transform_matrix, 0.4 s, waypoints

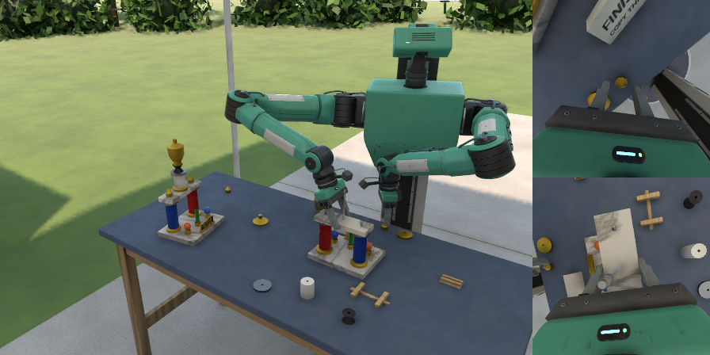R 503 -171 150, 14 40 -91, 94 -33 0, 60. L 260 -52 45, 0 0 -100, -97 -25 0, 44. Base. Camera 1739 16 869, -86 -30 -42, -32 95 -3
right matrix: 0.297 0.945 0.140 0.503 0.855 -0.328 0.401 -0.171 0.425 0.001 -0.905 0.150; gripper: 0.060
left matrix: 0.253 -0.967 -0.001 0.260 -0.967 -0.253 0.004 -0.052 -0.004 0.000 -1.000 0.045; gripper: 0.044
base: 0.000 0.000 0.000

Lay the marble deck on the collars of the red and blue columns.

right matrix: 0.297 0.945 0.140 0.502 0.855 -0.328 0.400 -0.171 0.424 0.001 -0.906 0.151; gripper: 0.050
left matrix: 0.253 -0.967 -0.001 0.259 -0.967 -0.253 0.003 -0.053 -0.003 0.000 -1.000 0.015
